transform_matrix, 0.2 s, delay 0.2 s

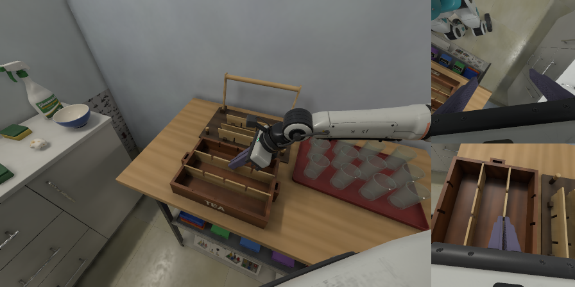R 472 -188 51, 34 41 -84, 77 -64 0, 4. L 337 330 322, 0 0 -100, 0 100 0, 128. Base. Head -17 46. Camera 147 -24 521, 67 -21 -72, -30 -96 0
right matrix: 0.538 0.769 0.345 0.472 0.650 -0.639 0.410 -0.188 0.536 0.003 -0.844 0.051; gripper: 0.004
left matrix: -1.000 -0.001 0.001 0.337 -0.001 1.000 -0.001 0.330 -0.001 -0.001 -1.000 0.322; gripper: 0.128
base: 0.000 0.000 0.000
head: -0.300 0.798

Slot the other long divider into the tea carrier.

right matrix: 0.539 0.769 0.343 0.472 0.655 -0.639 0.403 -0.189 0.529 0.007 -0.849 0.050; gripper: 0.020
head: -0.297 0.798
